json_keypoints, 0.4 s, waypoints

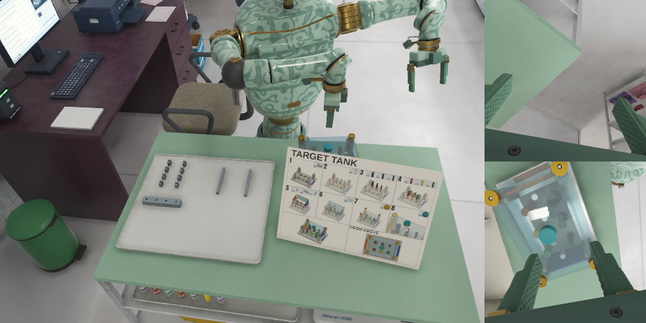R 452 4 218, 0 0 -100, -89 46 0, 53. L 428 378 231, 38 0 -92, 0 100 0, 110. Base. Camera 1312 -477 1056, -67 13 -73, 28 96 -8
{"right": {"points": [452.1, 4.2, 337.8, 484.7, -12.4, 217.8, 419.8, 21.2, 217.8]}, "left": {"points": [381.6, 378.4, 341.9, 427.5, 443.1, 230.9, 427.9, 313.1, 231.4]}, "base": [0.0, 0.0, 0.000]}

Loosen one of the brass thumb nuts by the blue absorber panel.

{"right": {"points": [563.0, 55.8, 264.0, 583.8, 37.5, 143.7, 542.2, 77.9, 144.4]}, "left": {"points": [381.8, 378.4, 341.8, 427.7, 443.0, 230.8, 428.1, 313.1, 231.3]}, "base": [0.1, 0.1, -0.001]}
